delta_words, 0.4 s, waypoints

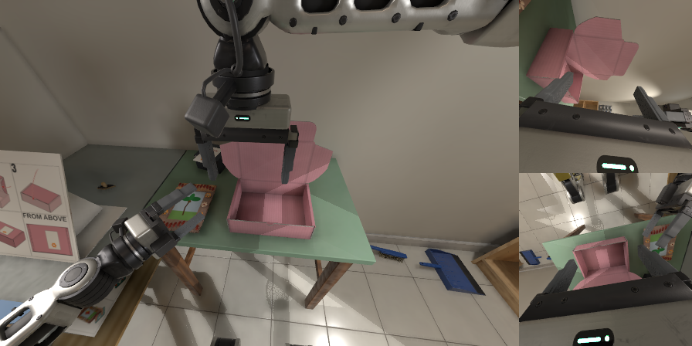R -18 191 217, 0 100 0, -100 0 7, 110. L -153 325 257, 65 -2 76, 9 -99 -9, 110. Base. Head 4 41. Camera 504, 0 66 75, 100 0 0

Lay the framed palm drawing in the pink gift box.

R right 0 L left 85 down 61 near 16 tipnear 11 ccw 27 tipright 3 B500500500
